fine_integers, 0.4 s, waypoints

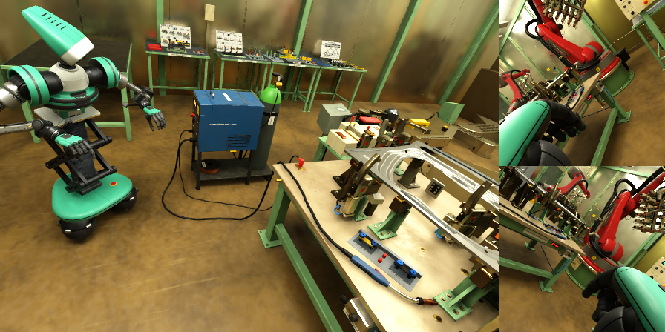R 534 -257 895, 49 11 -87, 85 18 50, 50, tips 15 2 124, 15 91 125, 6 43 75, -10 40 66, -22 39 60. L 533 166 897, 50 -9 -86, -84 18 -51, 70, tips 15 -4 124, 21 -89 126, 4 -89 125, -13 -90 121, -27 -90 109. Base. Camera 1581 -827 1631, -33 77 -55, 87 48 15
53372,-25743,89465,17329,21487,5763,5009,1469,211,12388,1494,9112,12492,635,4329,7458,-1000,4015,6620,-2156,3913,5950,53253,16604,89677,-17339,21264,-5689,6995,1513,-422,12437,2118,-8915,12551,399,-8918,12496,-1268,-8984,12142,-2722,-9034,10881,0,0,0

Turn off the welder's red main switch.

53377,-25727,89480,17328,21487,5761,5020,1468,185,12386,1497,9128,12491,637,4332,7379,-1008,4001,6577,-2133,3921,5954,53259,16621,89682,-17340,21265,-5693,7012,1518,-420,12434,2114,-8971,12548,401,-8933,12498,-1267,-9000,12141,-2744,-9140,10878,-8226,5579,-479
